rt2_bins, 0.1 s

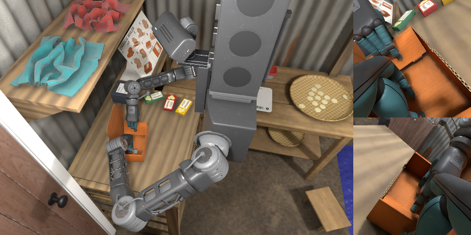R 452 -102 57, 0 5 -100, -12 99 5, 22, tips 15 21 124, 15 73 125, 6 44 74, -10 40 66. L 451 24 27, 0 0 -100, -11 99 0, 15, tips 18 -25 124, 15 -67 124, 7 -43 72, -10 -41 65. Base. Camera 65 652 1216, 12 -59 -80, -98 -19 -2

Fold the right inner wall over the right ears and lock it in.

0 128 128 128 128 128 128 196 128 128 128 128 128 128 128 128 128 128 128 128 128 128 128 128 128 128 209 128 128 128 128 128 128 128 128 128 128 128 128 128 128 128
